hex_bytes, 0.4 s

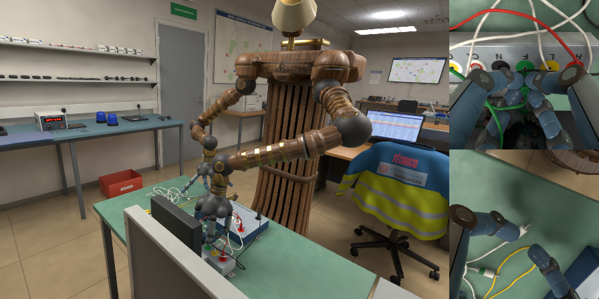R -62 629 1189, 0 100 0, 38 0 -92, 22, tips 0 -21 163, 143 0 160, 0 21 163, -146 0 157. L -32 572 713, -15 98 -13, 99 15 1, 6, tips 0 15 176, 13 0 177, 3 -10 176, -12 2 177. Base. Camera 661, 2 30 95, 100 -5 0

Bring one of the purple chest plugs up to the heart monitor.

804807954800800800E748008267FF8008008008007DB7FF80080080081B80E8677EF7EA807FFF8008057FA7F67F57F77FF80B80180A801802800800800
